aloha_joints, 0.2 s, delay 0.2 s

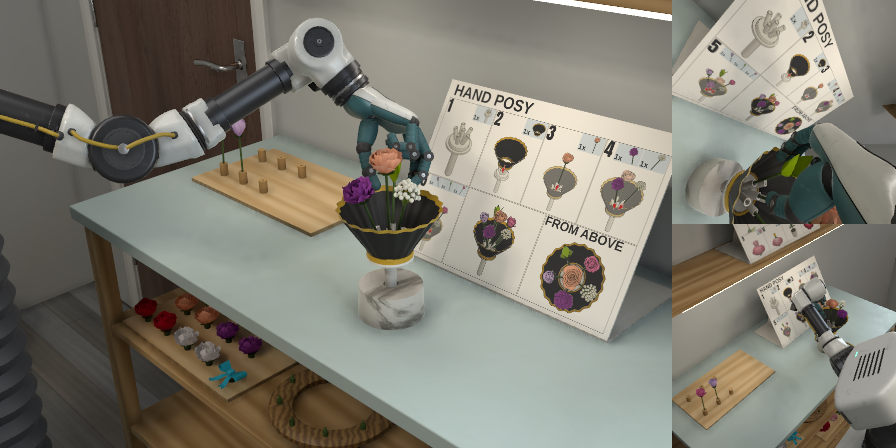R joints 52 36 58 -6 -83 -2, 518 -648 197, -31 -36 -88, 84 -54 -7, 39, tips 15 20 124, 24 74 125, 6 74 125, -10 40 66, -22 39 59. Torso joints 398. Base. Camera -350 -1436 702, 62 65 -44, 71 -70 -5
[0.907, 0.622, 1.011, -0.108, -1.447, -0.032, 0.40, 0.015, 0.020, 0.124, 0.024, 0.074, 0.125, 0.006, 0.074, 0.125, -0.010, 0.040, 0.066, -0.022, 0.039, 0.059, 0.398, 0.000, 0.000, 0.000]

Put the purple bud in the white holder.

[0.986, 0.600, 0.979, -0.148, -1.475, -0.061, 0.40, 0.015, 0.020, 0.124, 0.024, 0.074, 0.125, 0.006, 0.074, 0.125, -0.010, 0.040, 0.065, -0.022, 0.039, 0.059, 0.398, 0.000, 0.000, 0.000]
